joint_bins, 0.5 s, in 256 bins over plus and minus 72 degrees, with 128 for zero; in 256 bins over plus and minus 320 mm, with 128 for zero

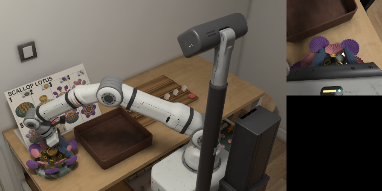R joints -44 61 62 -8 87 157, 509 389 86, -25 -43 -87, -92 38 8, 54. Torso joints 512. Base. Camera -575 844 1205, 62 -52 -59, -64 -77 0

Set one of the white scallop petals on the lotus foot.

128 126 129 128 129 128 137 128 128 128 128
